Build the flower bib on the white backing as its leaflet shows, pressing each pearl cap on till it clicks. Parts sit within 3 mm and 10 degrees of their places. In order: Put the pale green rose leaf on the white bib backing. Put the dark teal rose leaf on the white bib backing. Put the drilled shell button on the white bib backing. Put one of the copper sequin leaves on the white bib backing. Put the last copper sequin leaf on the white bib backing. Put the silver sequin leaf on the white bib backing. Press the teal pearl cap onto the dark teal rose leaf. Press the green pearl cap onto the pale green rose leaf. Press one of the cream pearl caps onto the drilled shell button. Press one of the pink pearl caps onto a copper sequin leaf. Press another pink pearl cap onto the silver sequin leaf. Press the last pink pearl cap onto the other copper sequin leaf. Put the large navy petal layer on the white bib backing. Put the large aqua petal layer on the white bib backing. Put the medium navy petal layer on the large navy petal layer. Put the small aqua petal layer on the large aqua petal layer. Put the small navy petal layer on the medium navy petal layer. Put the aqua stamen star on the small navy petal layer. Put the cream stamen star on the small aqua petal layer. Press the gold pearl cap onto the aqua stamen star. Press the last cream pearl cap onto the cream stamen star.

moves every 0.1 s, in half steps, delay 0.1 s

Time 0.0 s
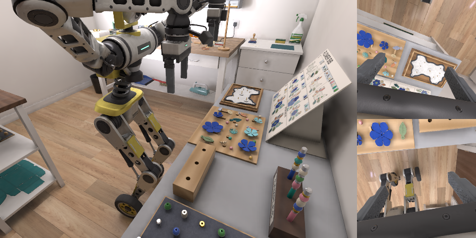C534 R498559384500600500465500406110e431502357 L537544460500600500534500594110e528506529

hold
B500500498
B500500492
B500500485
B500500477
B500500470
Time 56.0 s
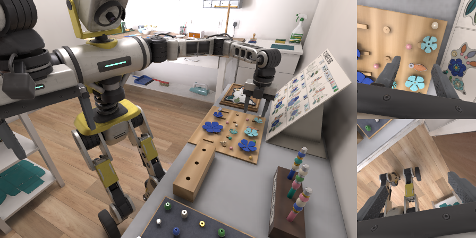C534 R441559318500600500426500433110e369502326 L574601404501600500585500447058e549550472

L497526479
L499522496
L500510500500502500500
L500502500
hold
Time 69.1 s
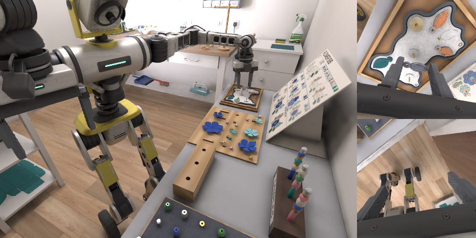C534 R441559318500600500426500433110e369502326 L587601474508599489600492502046e518547515

L552506551500440510500
L547518544500450508500
L535530533501460506500
L521534517501474502500
L509528504502488500500
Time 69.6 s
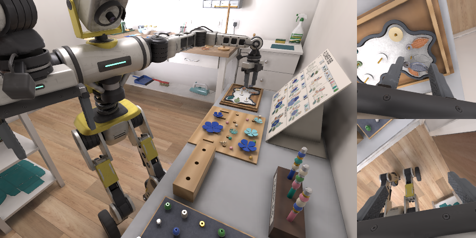C534 R441559318500600500426500433110e369502326 L599606485504600492588501548046e527547509

L502516500
hold
L498500500500500500500
hold
hold
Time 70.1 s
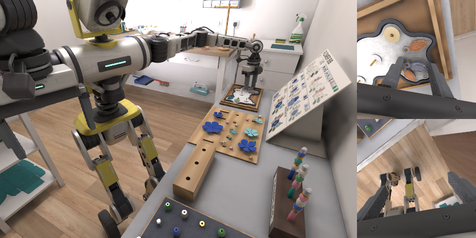C534 R441559318500600500426500433110e369502326 L599609485504600493586500551046e528547508

hold
L500500500500496500500
L500502500500492500500
L500502500500492500500
L500502500500492502500
L500502502500490502500
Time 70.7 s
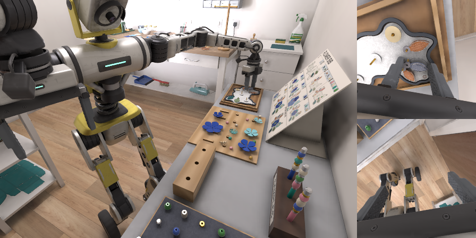C534 R441559318500600500426500433110e369502326 L599609485504600493584500554046e527547508

L500502500500490500500
L500502500
L500504500
L500508500
L500512500
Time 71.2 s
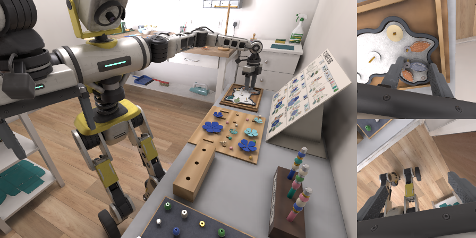C534 R441559318500600500426500433110e369502326 L599610485504600493580501559046e527547508

L500510500
L500500500
hold
hold
hold
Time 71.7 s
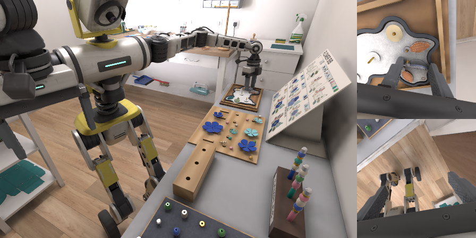C534 R441559318500600500426500433110e369502326 L599610485504600493580501559046e527547508

hold
hold
L500492502
L500484502
hold
L500496500
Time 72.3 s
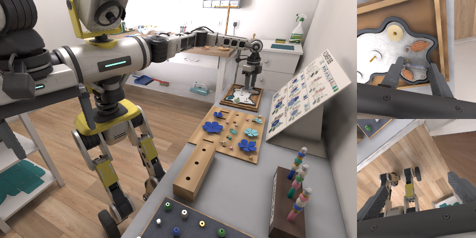C534 R441559318500600500426500433110e369502326 L599608486504600493580501559046e527547508

hold
hold
L498500501506500491500
L498500501512498484500
L497500503511498486500
L497500503509498490500
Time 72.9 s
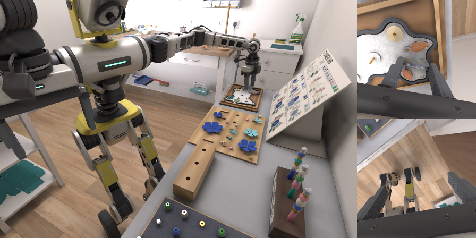C534 R441559318500600500426500433110e369502326 L599608486512599499580492560046e525546510

hold
L500500500500500498500
hold
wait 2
L500504500
L502506500
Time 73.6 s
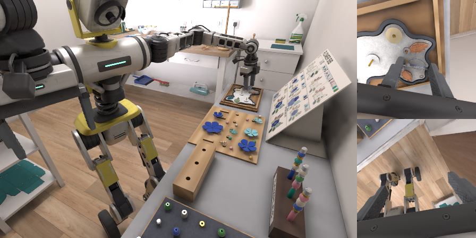C534 R441559318500600500426500433110e369502326 L598608486515599501579487560046e523546512

hold
L500504500
L500508500
L500510500
L500506500
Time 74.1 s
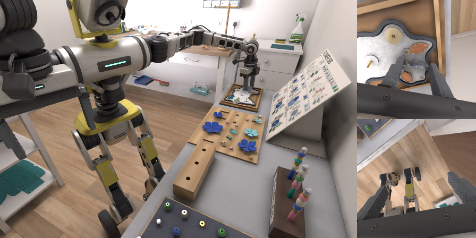C534 R441559318500600500426500433110e369502326 L599610486515599501579487560046e524546511

hold
hold
L500498500
L500492500
L500486500
L500486500
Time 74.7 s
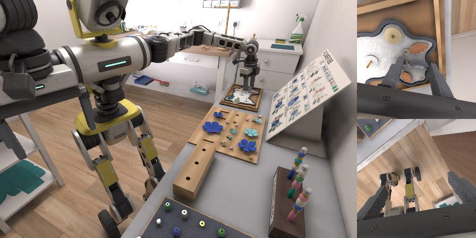C534 R441559318500600500426500433110e369502326 L599609486515599501579487560046e523546511

hold
hold
hold
L500502500
L500506500
L500510500
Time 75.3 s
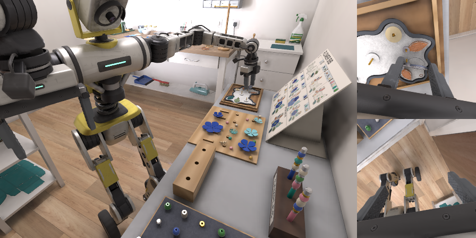C534 R441559318500600500426500433110e369502326 L599607486515599501579487560046e523545511

L500508500
L500506500
L500508500
L500508500
hold
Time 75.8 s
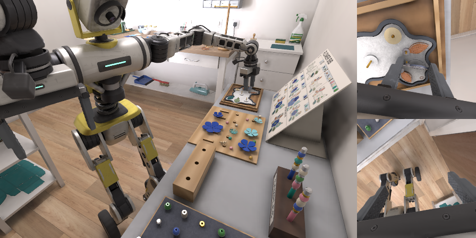C534 R441559318500600500426500433110e369502326 L599610486515599501579487560046e524545511

L500504500
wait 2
L496480493500506500500
L489456479501512502500
L473458450503520505500
L459474420505528505500
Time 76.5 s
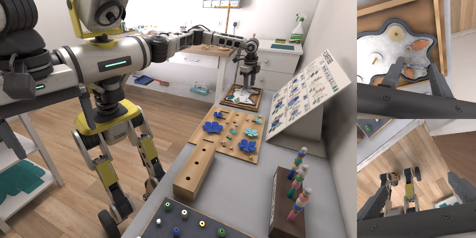C534 R441559318500600500426500433110e369502326 L598605484515599501582487556046e523545512

L454490407504532507500
L451498404502534509500
L449500404502538509500
L449500404503538507500
L449500404500538508500
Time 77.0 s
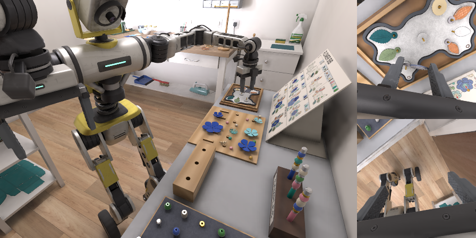C534 R441559318500600500426500433110e369502326 L585602460509600501596491528046e527545508

L451500404500538508500
L452502407501534506500
L455504411501530506500
L460508425499524506500
L469514439499516504500
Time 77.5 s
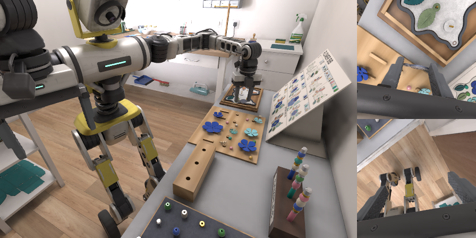C534 R441559318500600500426500433110e369502326 L571602434502600500600498495046e537549498

L482520463500510502500
L493524484
L499516498
hold
L500500500
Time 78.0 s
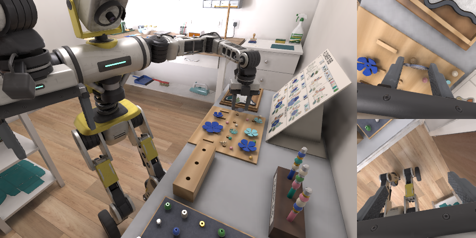C534 R441559318500600500426500433110e369502326 L567607425500600500599500486046e540551492

hold
hold
L500506500
L500512500
L500514500
L500512500
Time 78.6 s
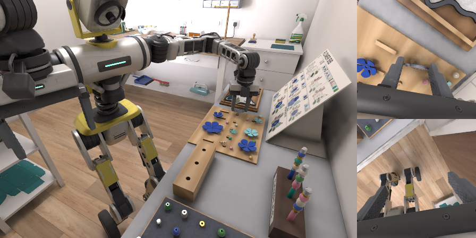C534 R441559318500600500426500433110e369502326 L567609425501600500599499486046e540551492

L500510500500502502500
L500508500
hold
hold
L499504498500500500500
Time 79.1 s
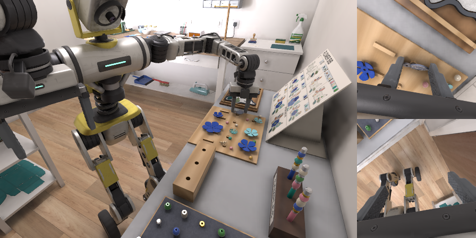C534 R441559318500600500426500433110e369502326 L567610425500600500599500485046e540551492

hold
hold
L495494495500506500500
L488486491500514500500
L480486489500524500500
L474492488500534500500
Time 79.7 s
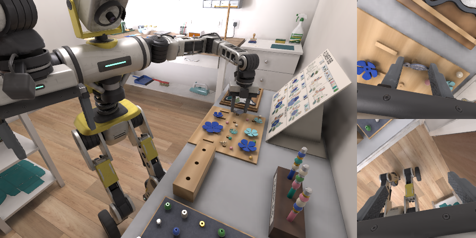C534 R441559318500600500426500433110e369502326 L565609424500600500598500480046e541551492

L475498486500536500500
L477502486500534500500
L478506489500530502500
L482510490500526502500
L489514493500516500500
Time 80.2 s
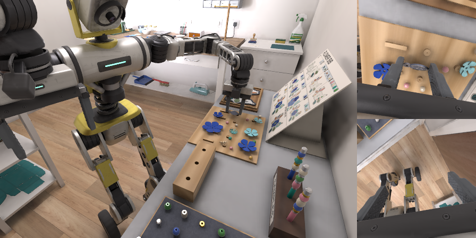C534 R441559318500600500426500433110e369502326 L559608421500600500587500451046e541552491

L495516497500508500500
L498514500
L500510500
L502508500
L502506500
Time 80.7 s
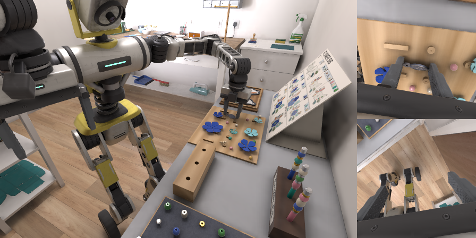C534 R441559318500600500426500433110e369502326 L557612420499600500583500444046e542553490

L500508500
hold
L500504498
hold
hold
